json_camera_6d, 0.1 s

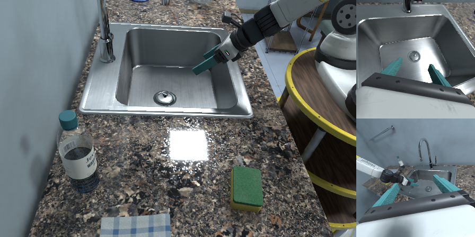R 309 -523 933, -76 61 -22, -60 -54 59, 110. L 81 -182 942, -64 30 71, 43 -62 66, 83. Camera 1486, 8 -70 -71
{"right": {"position": [0.309, -0.523, 0.933], "rotation": [-0.244, -0.582, -0.776, -0.598, -0.540, 0.593], "gripper": 0.110}, "left": {"position": [0.081, -0.182, 0.942], "rotation": [-0.636, -0.726, -0.263, 0.434, -0.618, 0.656], "gripper": 0.083}}

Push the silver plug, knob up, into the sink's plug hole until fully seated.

{"right": {"position": [0.309, -0.523, 0.933], "rotation": [-0.243, -0.582, -0.776, -0.598, -0.540, 0.592], "gripper": 0.110}, "left": {"position": [0.082, -0.182, 0.939], "rotation": [-0.637, -0.725, -0.261, 0.434, -0.618, 0.656], "gripper": 0.083}}
